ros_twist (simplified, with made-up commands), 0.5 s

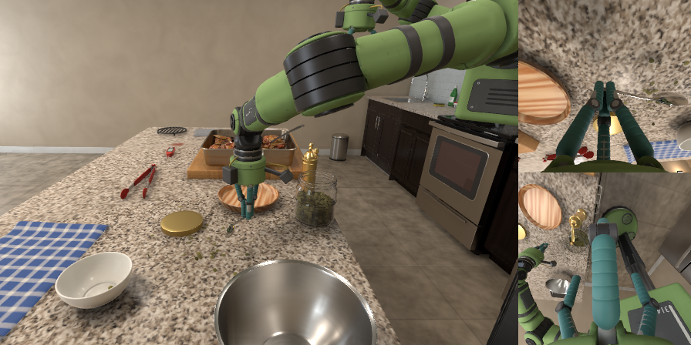R 413 1 404, 0 0 -100, 0 -100 0, 102. L 461 369 57, 0 0 -100, -83 56 0, 6. Camera 17 795 403, 65 -67 -36, -72 -69 1

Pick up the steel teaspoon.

right_twist: {linear: {x: 0.000, y: 0.000, z: 0.000}, angular: {x: 0.00, y: 0.00, z: 0.00}}
right_gripper: {position: 0.102}
left_twist: {linear: {x: 0.000, y: 0.001, z: -0.008}, angular: {x: 0.04, y: -0.22, z: 0.03}}
left_gripper: {position: 0.000}
